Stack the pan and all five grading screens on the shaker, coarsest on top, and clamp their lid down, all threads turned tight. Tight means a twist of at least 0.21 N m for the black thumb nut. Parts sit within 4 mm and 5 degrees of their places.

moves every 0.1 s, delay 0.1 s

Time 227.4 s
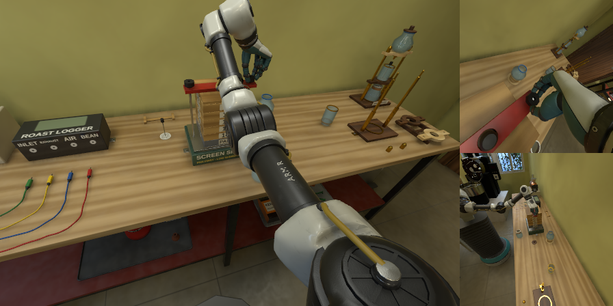C544 R523576425500600501573500568027t510526624i524569625m505566625r490543556l478542551e514567337 E458540

Rt504488500i500509500m501511500r500499503l501498505
Rt503495500m501506500r500499506l500500504
Ri500499500l500499503
Rr500500504l500500502
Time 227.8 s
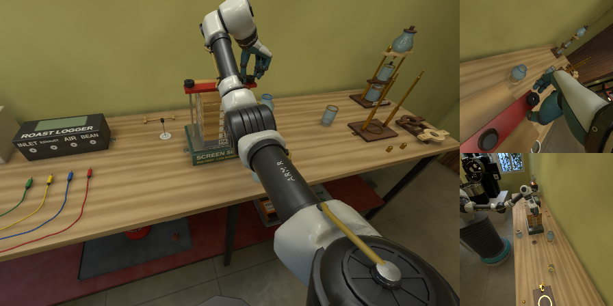C544 R523576425500600501573500568051t515513624i524580625m506579625r490541562l478540556e514567337 E458540

R500495498500501500500t500501500r500500502
R500488499r500500502l501500502
R499483499
R497484497500498500500
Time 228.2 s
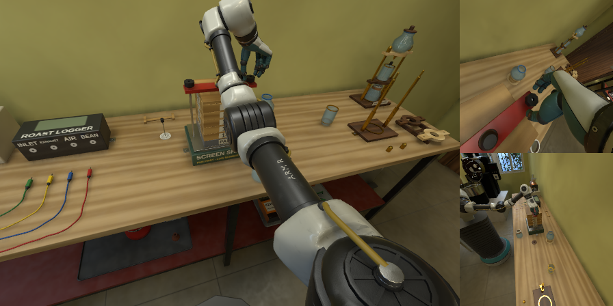C544 R523574425500600500574500568049t515514624i524579625m506579625r490541565l478540558e514565337 E458540

R494487495500494500500r500499501l500500501
R490488494500490500500
R485488493500486500500
R480486491500483500500l501500501
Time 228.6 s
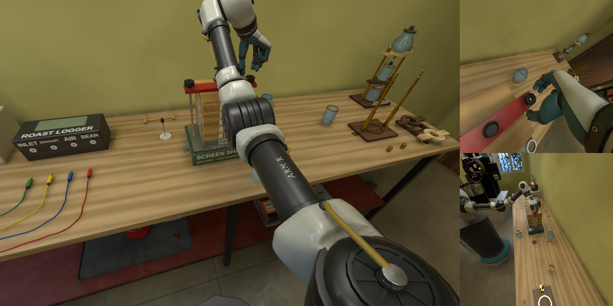C544 R520569424500600500566500575049t515514624i524579625m506579625r490540566l478539559e512563338 E458540

R477485490500482500500
R475485489500481500500
R475485489500481500500
R476485489500481500500
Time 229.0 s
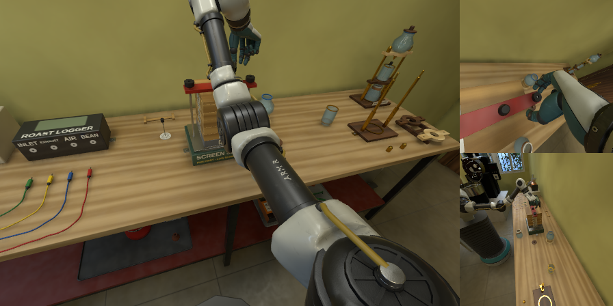C544 R510563420500600500544500590049t515514624i524579625m506579625r490540566l479539560e510565337 E458540

R477486490501481500500
R479487491501481500500
R480488491500481500500
R482489491500481500500
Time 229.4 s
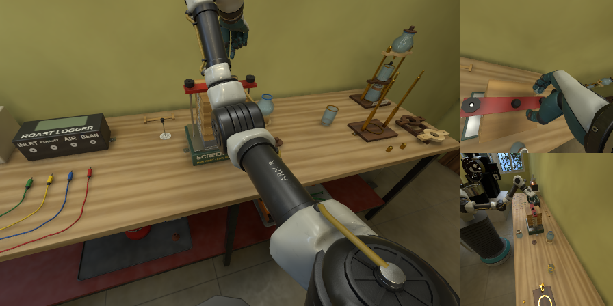C544 R502559417500600501521499598049t515514624i524579625m506579625r490540566l479539560e508565336 E458540

R484490492500481501500
R486491493500481501500
R488491494500481500500
R489493495500481500500
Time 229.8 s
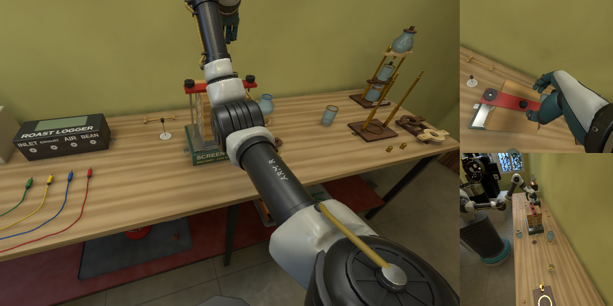C544 R494555415500600501490499600049t515514624i524579625m506579625r490540566l479539560e507564336 E458540

R490494495500481500500
R491496495500481500500
R491496496500481500500
R492497496500481501500
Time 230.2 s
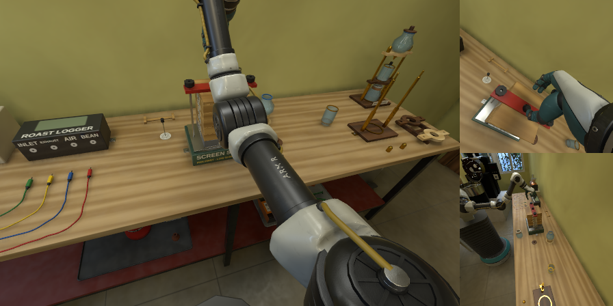C544 R490554413500600500463500593049t515514624i524579625m506579625r490540566l479539560e508562336 E458540

R492499496500481501500
R492501496500481500500
R491502496500481500500
R491504496500481500500
